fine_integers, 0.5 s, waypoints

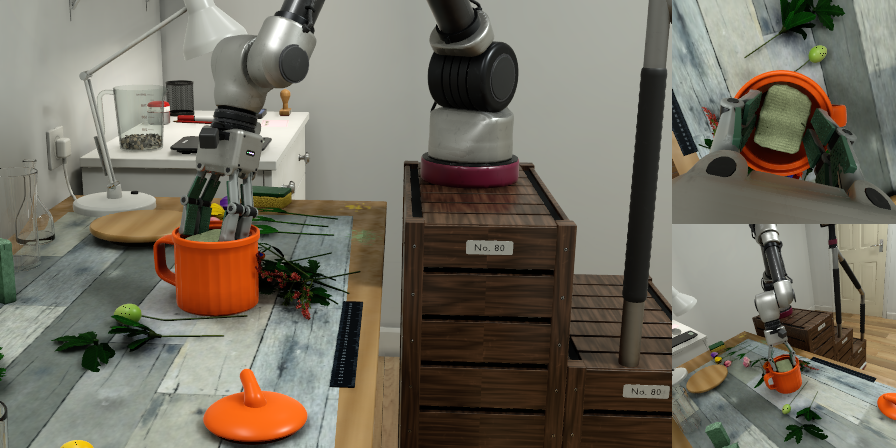R 658 343 864, 16 27 -95, 84 -54 -1, 67. Camera 396 1659 1220, 6 -97 -25, -100 -7 0
65756,34312,86398,-25933,-14097,-4100,6661

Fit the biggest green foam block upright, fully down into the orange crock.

65755,34316,92398,-25925,-14103,-4129,10657
